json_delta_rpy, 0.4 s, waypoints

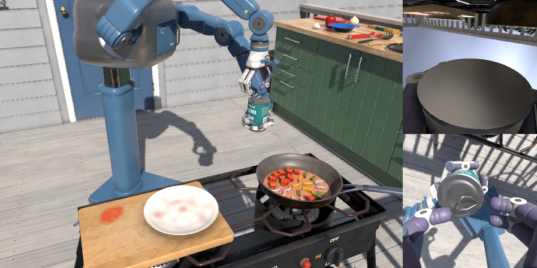R 592 -131 985, 0 0 -100, -43 -90 0, 46, tips 0 -32 130, 12 31 131, -12 31 131. L 604 -164 873, 11 -99 2, 99 11 0, 18, tips 0 24 142, 12 -10 143, -12 -10 143. Camera 847 -1213 1394, -35 82 -46, 92 39 0

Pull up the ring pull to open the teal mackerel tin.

{"right": {"position": {"x": -2.4, "y": -0.6, "z": -0.9}, "rotation": {"roll": -0.2, "pitch": 0.0, "yaw": -16.3}, "thumb": {"thumb_x": 0.0, "thumb_y": -0.7, "thumb_z": 0.2}, "index": {"index_x": 0.0, "index_y": -0.2, "index_z": 0.0}, "middle": {"middle_x": 0.0, "middle_y": -0.2, "middle_z": 0.0}}, "left": {"position": {"x": -0.3, "y": 0.0, "z": 0.8}, "rotation": {"roll": 0.3, "pitch": 0.0, "yaw": 0.0}, "grip": 0.02, "thumb": {"thumb_x": 0.0, "thumb_y": -26.7, "thumb_z": -10.8}, "index": {"index_x": 0.0, "index_y": 14.9, "index_z": -5.0}, "middle": {"middle_x": 0.0, "middle_y": 13.8, "middle_z": -4.8}}}
